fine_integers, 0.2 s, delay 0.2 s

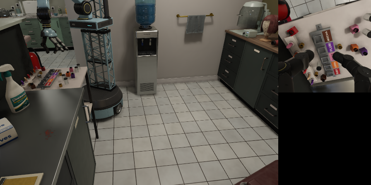R 675 128 1043, 11 5 -99, -21 98 2, 41, tips 0 -36 176, 30 124 158, 0 29 178, -30 124 158. Base. Camera 1719 1396 1486, -78 -37 -50, -41 91 -2
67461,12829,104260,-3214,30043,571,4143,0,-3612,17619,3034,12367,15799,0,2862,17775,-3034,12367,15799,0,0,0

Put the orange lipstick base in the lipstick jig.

67688,13755,103737,-3204,29957,601,3585,0,-3162,17608,3034,12611,15624,0,2853,17853,-3034,12611,15624,1,0,-1
